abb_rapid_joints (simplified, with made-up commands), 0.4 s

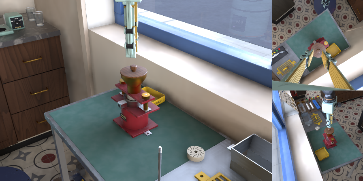R joints 46 32 90 -1 57 -3, 584 -584 318, -1 -1 -100, 67 74 -1, 40. Torso joints 163. Base. Camera 68 -1357 677, 49 72 -49, 82 -57 -2
MoveAbsJ [46.3,32.4,90.5,-0.8,57.3,-3.4], v10, fine, tool0;
g_MoveTo 40.0;
Set_torso [162.9];
Set_base [0.0,0.0,0.0];

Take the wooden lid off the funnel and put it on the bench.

MoveAbsJ [46.3,33.1,91.2,0.0,55.9,-3.4], v40, fine, tool0;
Set_base [0.1,0.0,0.0];
